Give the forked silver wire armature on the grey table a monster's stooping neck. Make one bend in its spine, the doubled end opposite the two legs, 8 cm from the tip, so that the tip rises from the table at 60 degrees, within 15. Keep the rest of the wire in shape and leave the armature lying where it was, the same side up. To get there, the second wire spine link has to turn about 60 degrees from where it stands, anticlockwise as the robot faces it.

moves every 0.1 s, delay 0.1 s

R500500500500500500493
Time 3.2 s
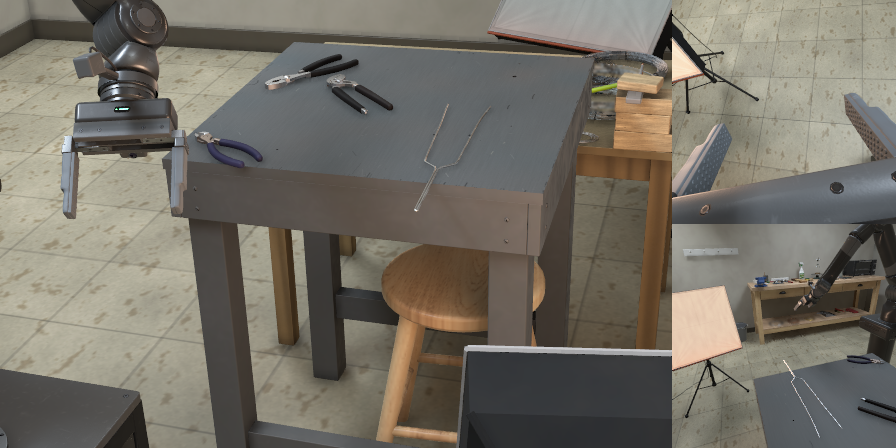C527 R431636524500566425400501501110e373521601

R507500502502497500500
R519501506504493501500
R531502511506488501500
R539504514508485501500
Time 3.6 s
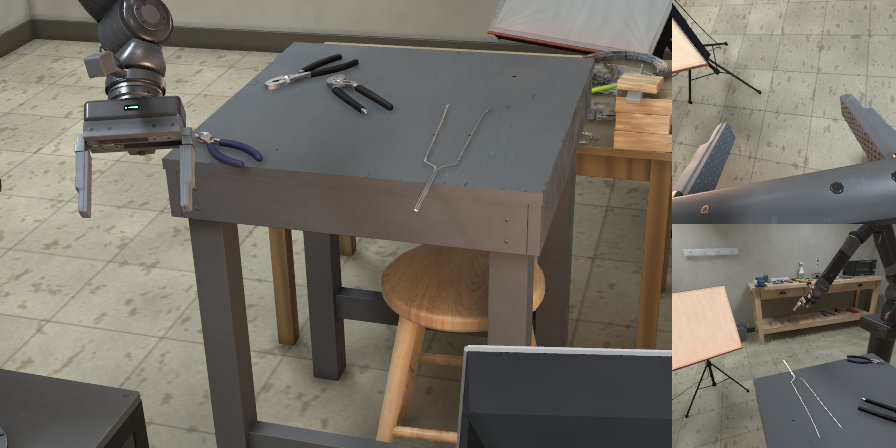C527 R436636526504569428400500494103e373521600

R543505517508483500500
R543505518508483499500
R543505520507483498500
R543505521506483497500e505506490
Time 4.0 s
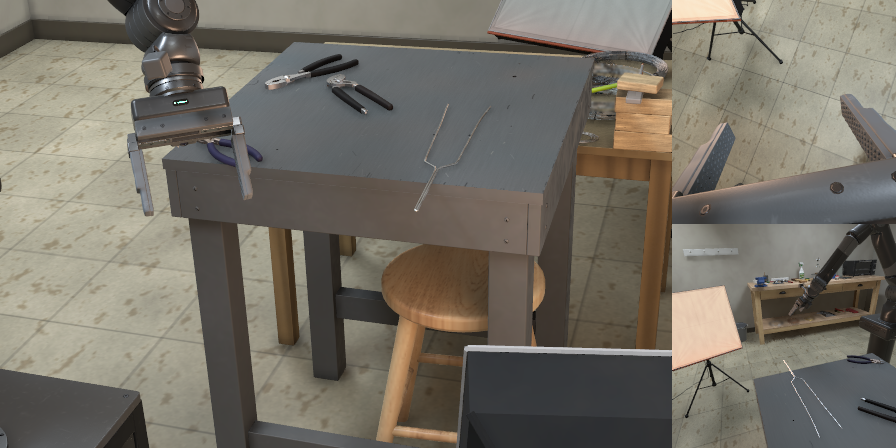C527 R453638533520577439404502471103e376523598

R543506523506482497500
R542505524506482496500
R541505526505483496500
R540506528504482495500
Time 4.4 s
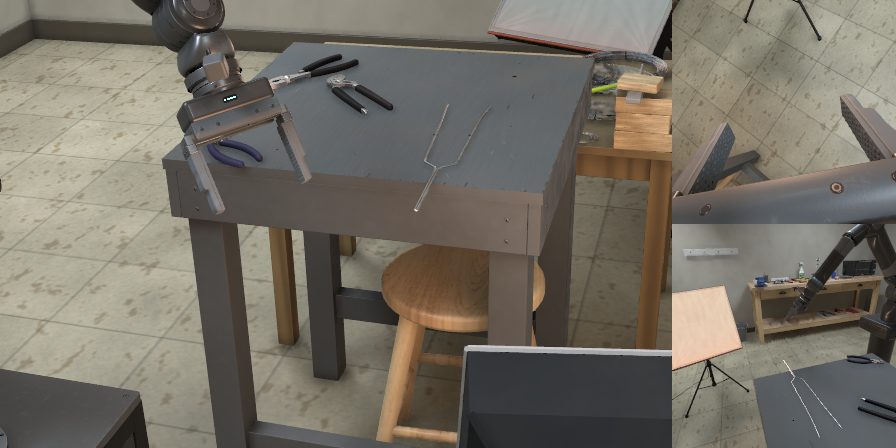C527 R471640542537580453415509449103e378526594

R540506529504482495500
R538507529504482496500
R537507530504483496500
R535508531504483497500
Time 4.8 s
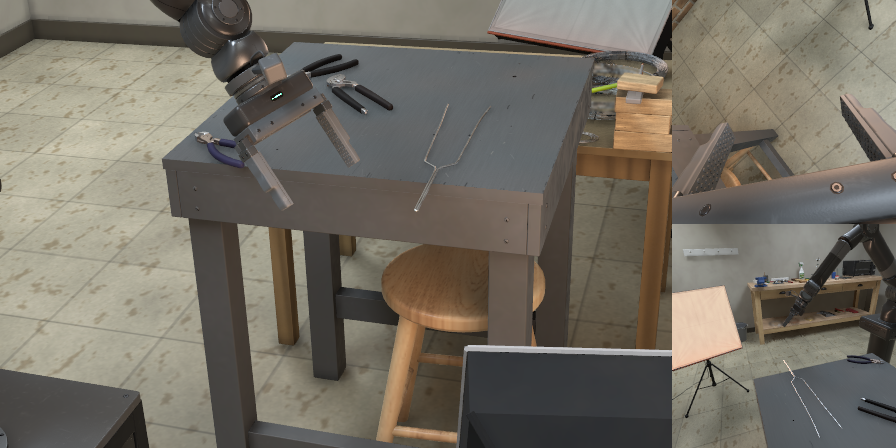C527 R488643554552579468431517430103e383530591

R535508534504482498500
R534509534505482500500
R533510535506482502500
R529510533506483504500
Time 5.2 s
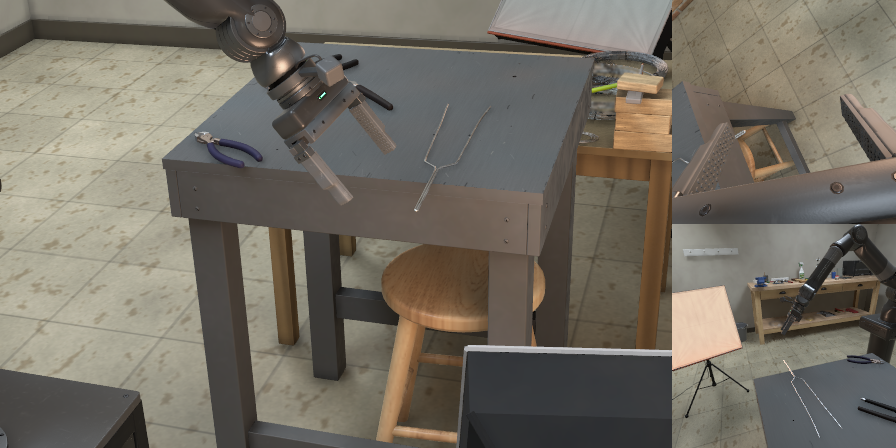C527 R502647568558580487451523416103e387539579

R525509532507484507500
R522509530507486510500
R519510527507487511500
R516511527507489512500
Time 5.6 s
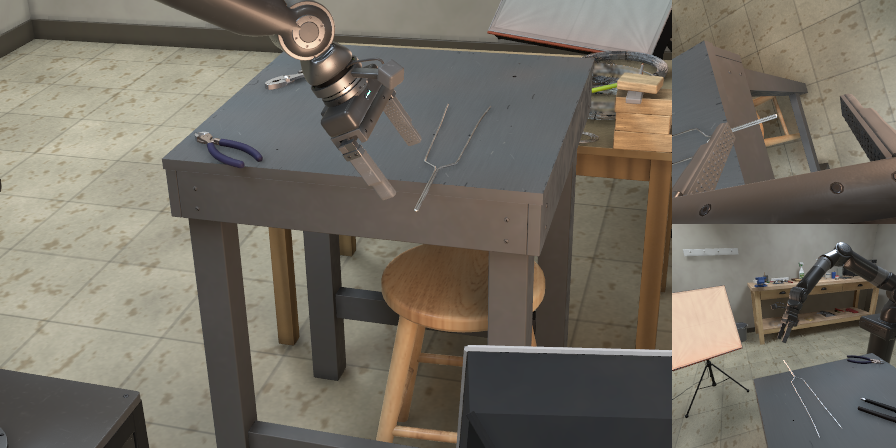C527 R513651581549587507467526409103e392557563

R512511523507490514500
R510510522506491515500
R509510519506493515500
R507511517506494516500
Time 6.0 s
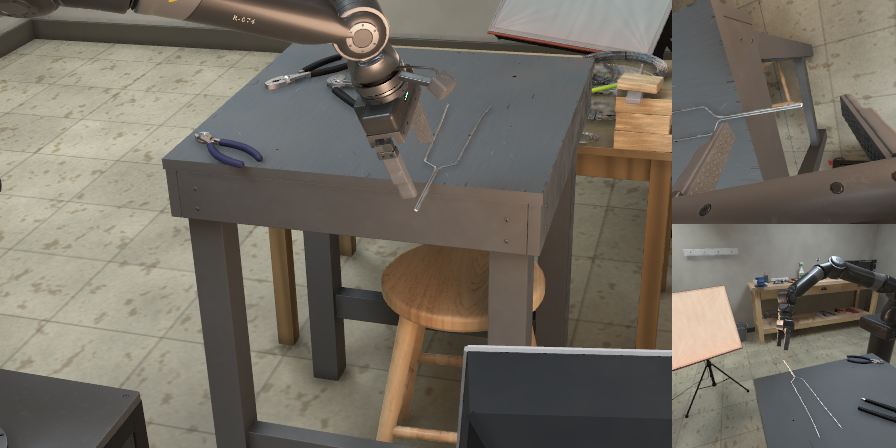C527 R518656591529593522474529408103e403574563

R504510513505495514500
R502508509503497511500
R501505505502499507500
hold
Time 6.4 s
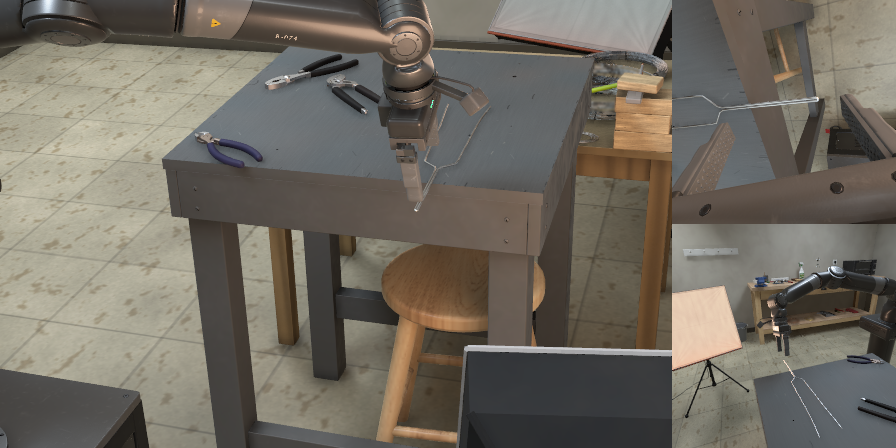C527 R519659596510595529474531408103e414587573

hold
hold
R500502501
R499511507500499500500
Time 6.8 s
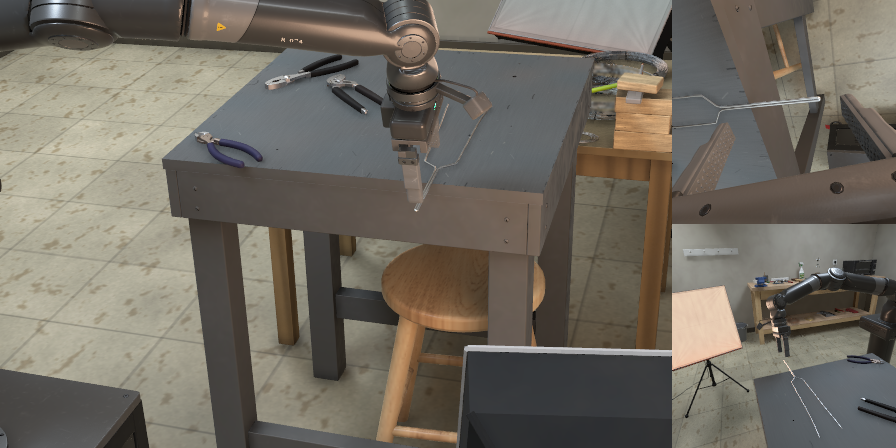C527 R519660596509595530474531409103e415588574

R499523513e503511500
R500529514e504516501
R501529511
R502523508
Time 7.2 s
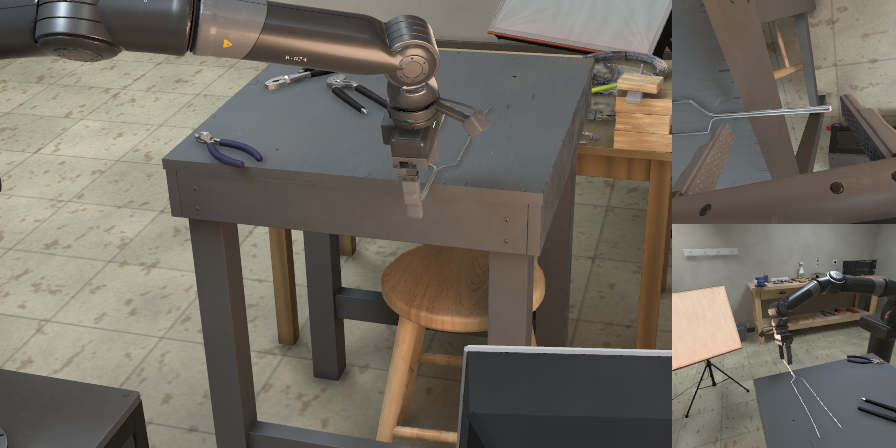C527 R519669601508595530474531408103e416592575

R501517505
R501511503499500500500
R500509501497500501500
R500510501495500501500
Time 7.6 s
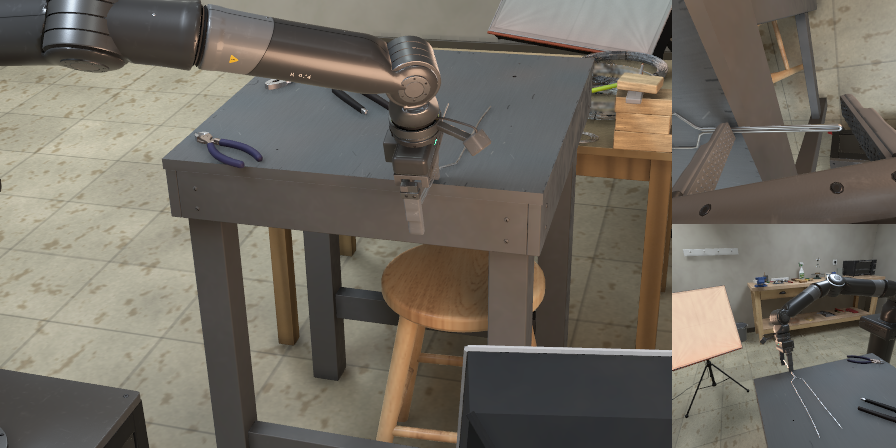C527 R520675602509595529474531408103e417596576

R499515502494500502500
R495517506
R491517512
R487517516
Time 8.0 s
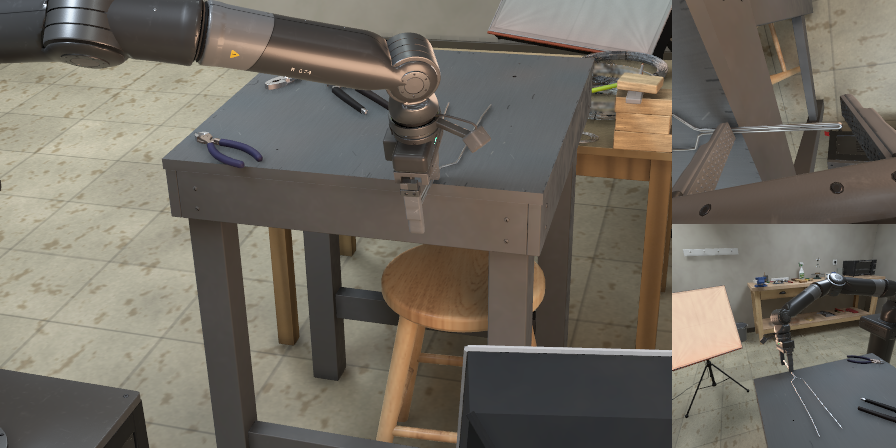C527 R520675603509596527474529408103e418595577

R486517516
R490517509
R495516503
R497516500
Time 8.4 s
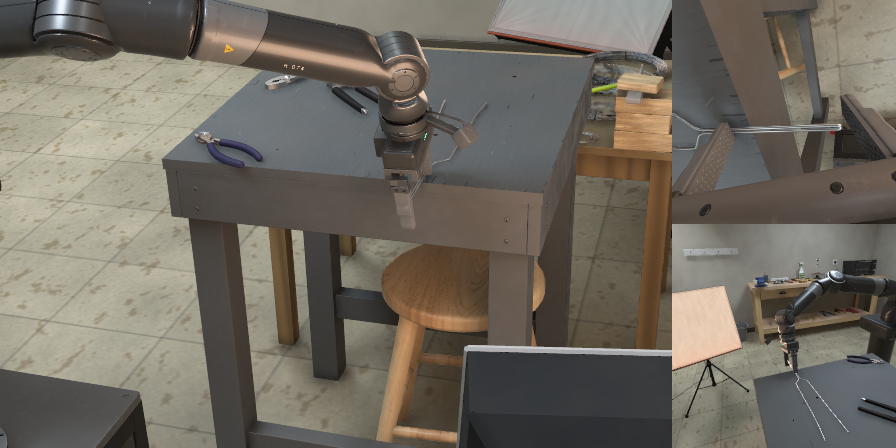C527 R517675607510595528473530408104e416592575

hold
hold
R497516501494499503460
R497516503
R498516504
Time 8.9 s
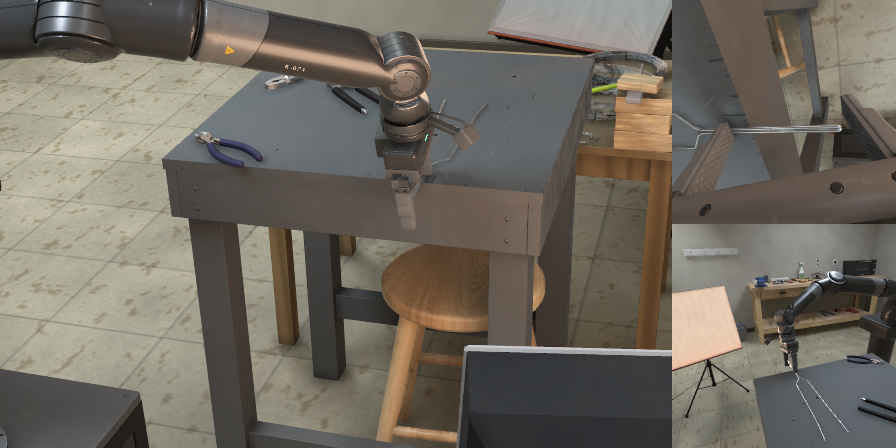C527 R517675607509595528474530408104e416593575

R498516506
hold
hold
hold
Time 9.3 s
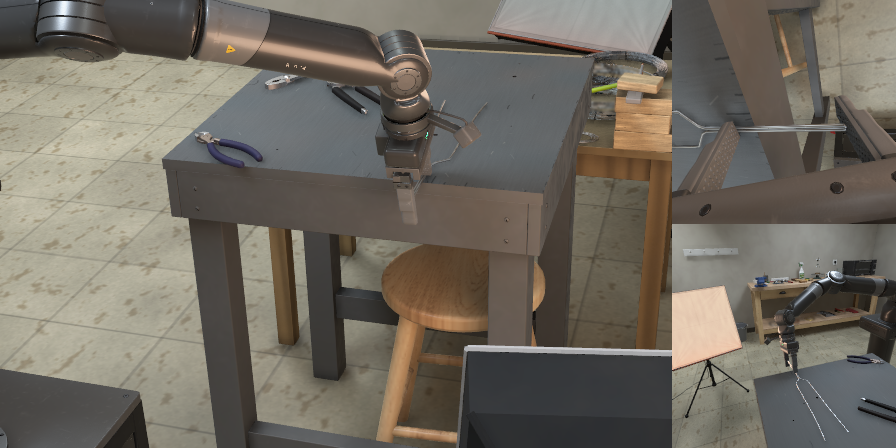C527 R517675608509595529474531408093e416593575

hold
hold
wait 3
R498517502489500504500
R499515501484500506500
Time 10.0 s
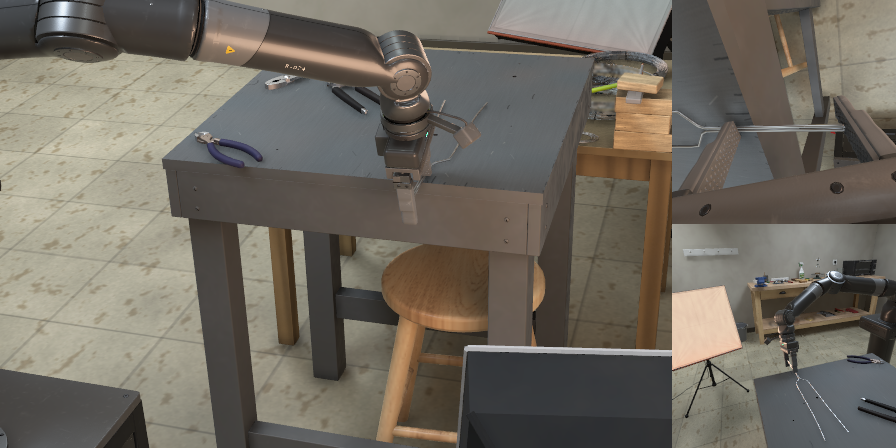C527 R517675607509595529474531408091e416593575

R499514501480500507500
R498514500479500507500
R498513500478500507500
R498513500478501507500
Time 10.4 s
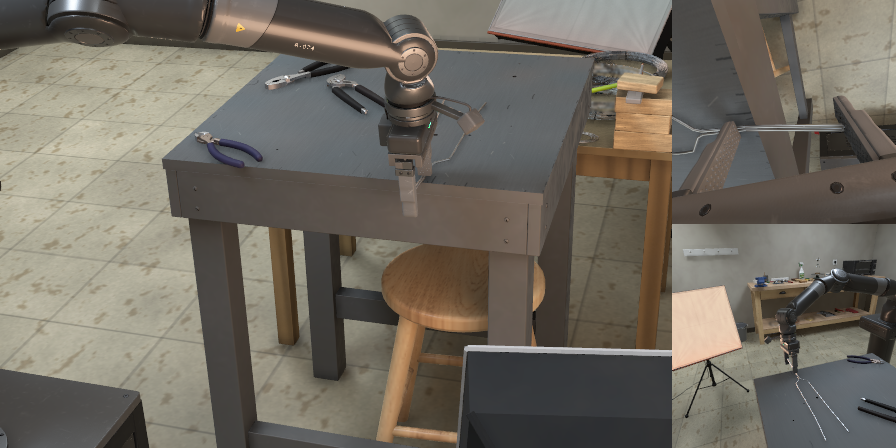C527 R518673607505599515474516405091e419589583

R498512501478501507500
R498512501479500506500
R498512501479500506500
R498512501480500506500
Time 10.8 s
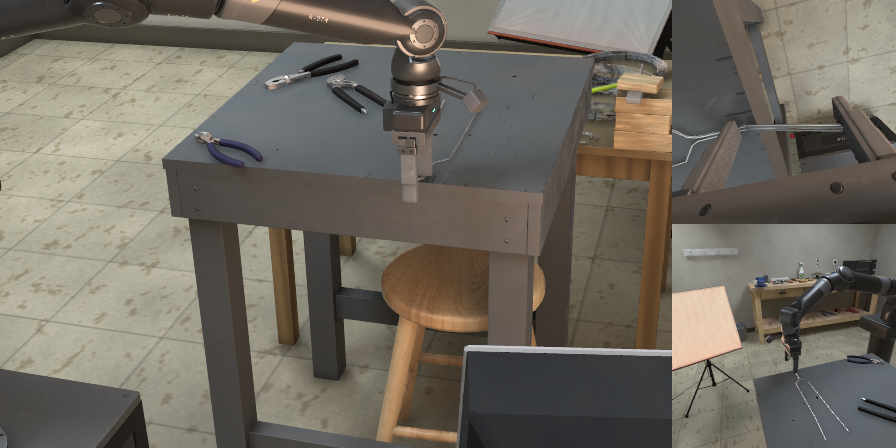C527 R518670607499600494473494404088e423587594

R498512500482501506500
R497513499485501505500
R497515499488500504500
R497515498489500503500
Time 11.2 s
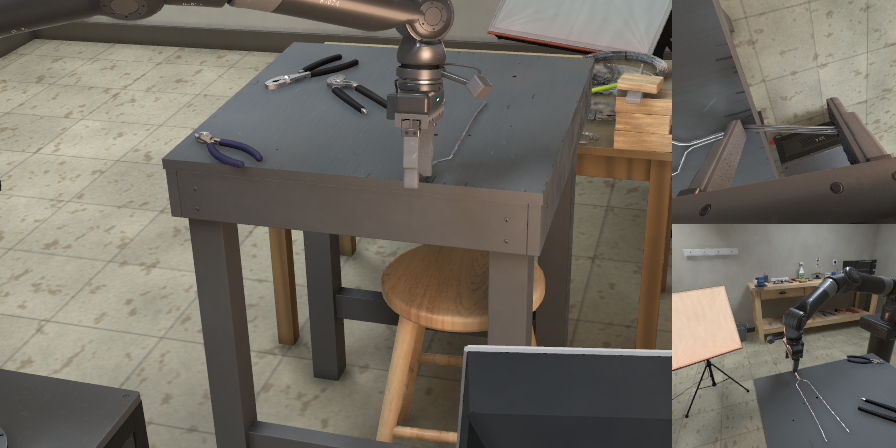C527 R518668607494597477474476407079e425587604

R497516498490500503500e505514512
R497515497490501504500
R497514498488501504500
R497513498486500505500
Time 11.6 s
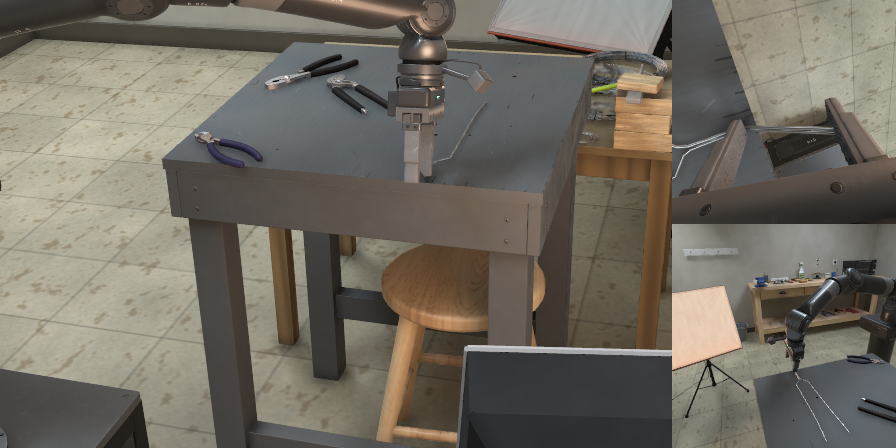C527 R518667607492595470474469409077e426589607

R497512498484500505500
R497511498483500505500
R497511498482500505500
R497511498483500506500
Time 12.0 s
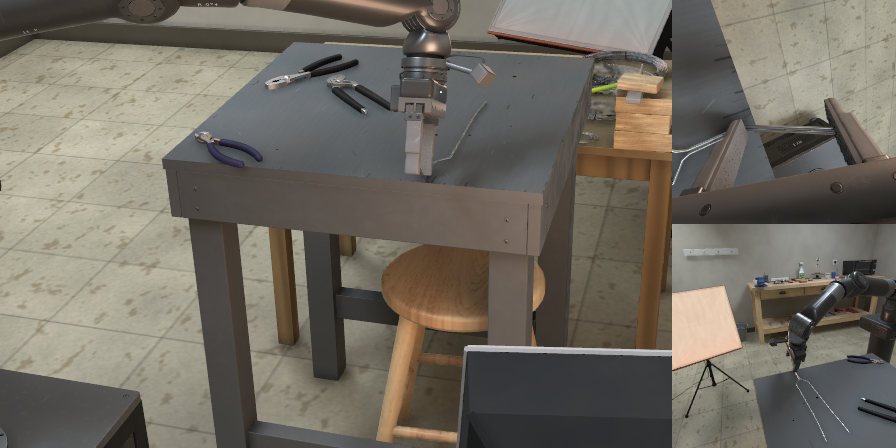C527 R518666608489589457476455414075e428592615

R497511498484501505500
R497512498486501504500
R497513497
R497514496494500503500
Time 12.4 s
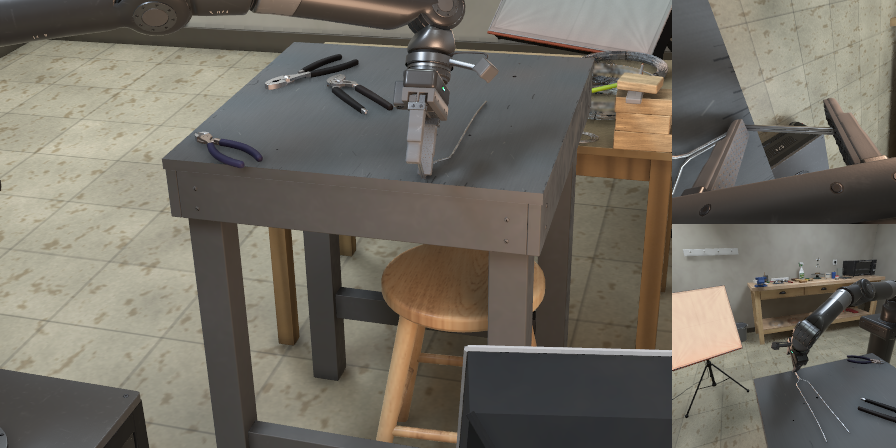C527 R518664609485581443478441422074e430600625

hold
hold
R496514496496500502518
R496513496
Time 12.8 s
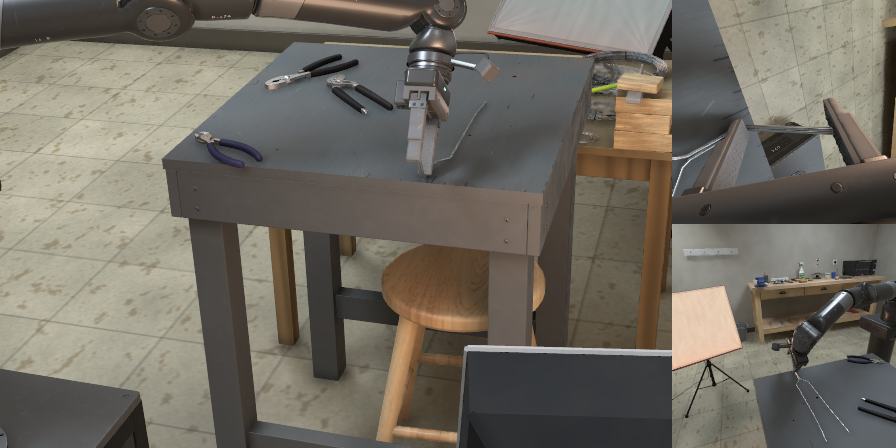C527 R518664609484580442478439423074e430602627

R496510496
R497506496497500501500
R497500500500500501500
R499494503502500500500
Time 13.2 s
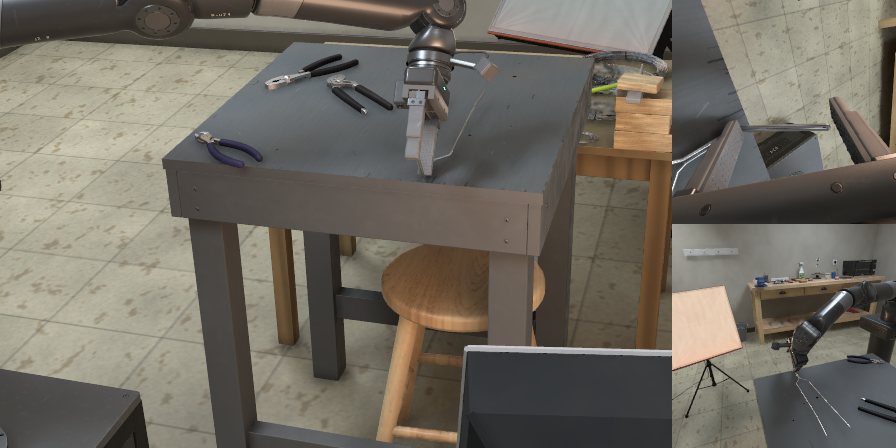C527 R518663608484579440478438424088e430600626

R499485504505500499500
R500476503508500498500
R501467502512500497500
R501462502514500496500
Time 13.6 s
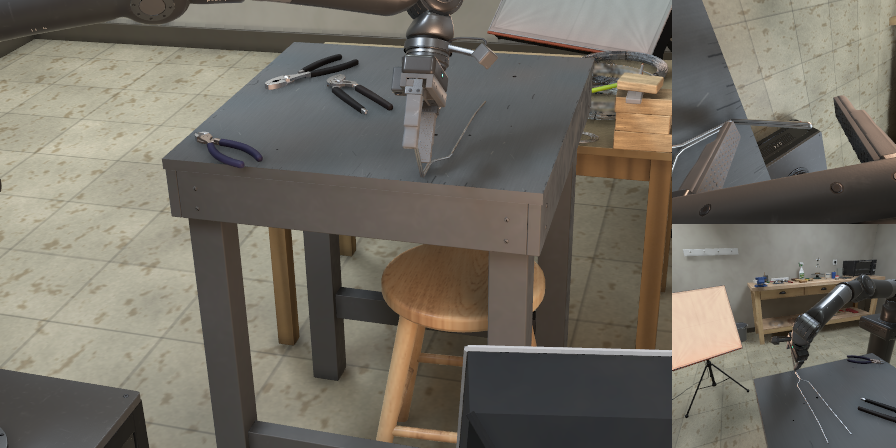C527 R518658609485583446478444420092e429593623

R500457501516500495500
R500457502516500496500e489471475
R500461502514500497500
R501470502511500497500
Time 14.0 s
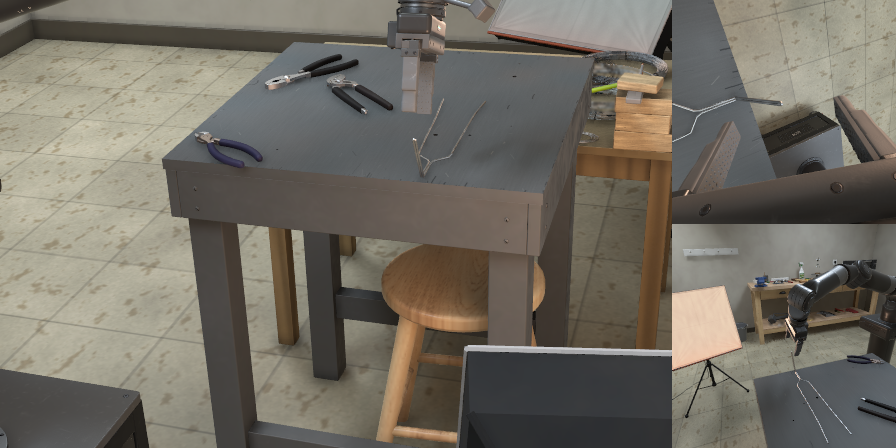C527 R518641610491593465475464410092e425579613

R500482502
R500493500
hold
hold
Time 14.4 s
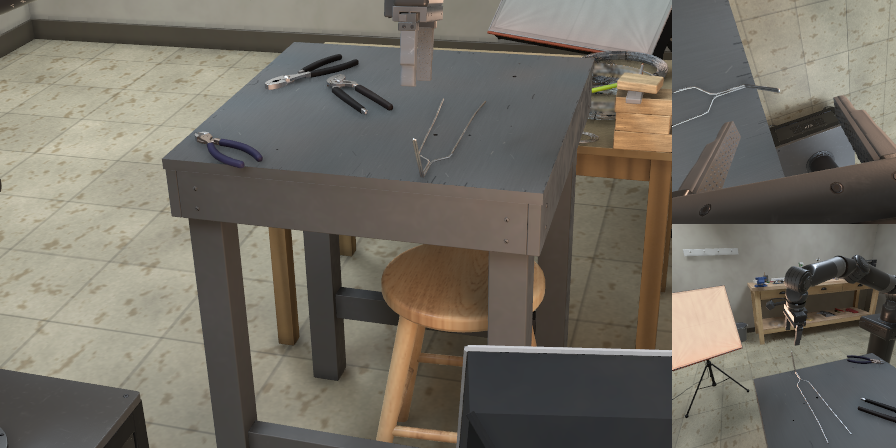C527 R518633611493596474474474407092e423575610

hold
hold
hold
hold
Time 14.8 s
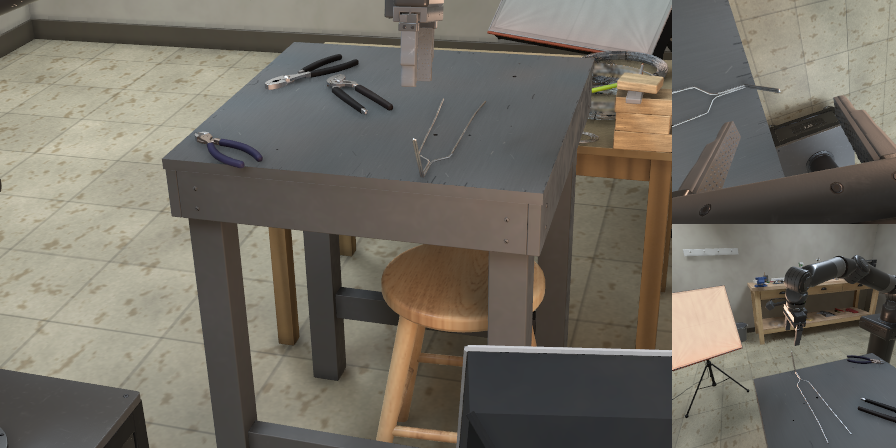C527 R518633611493596474474473407092e423575610

hold
hold
hold
hold
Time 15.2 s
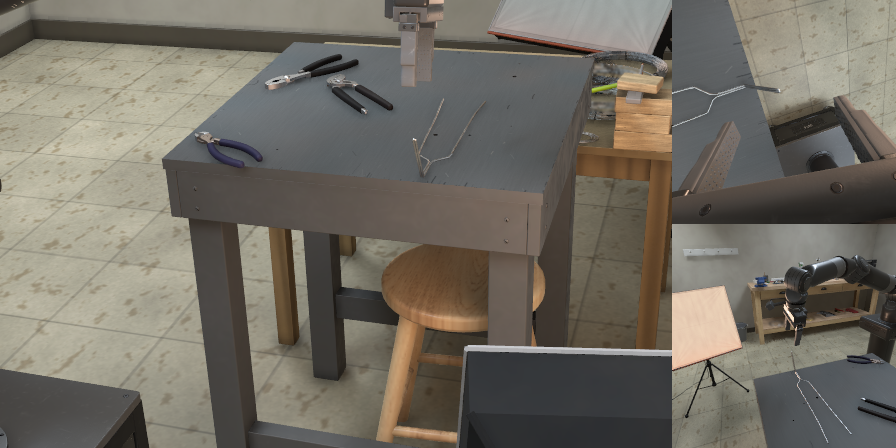C527 R518633611493596474474473407092e423575610

done
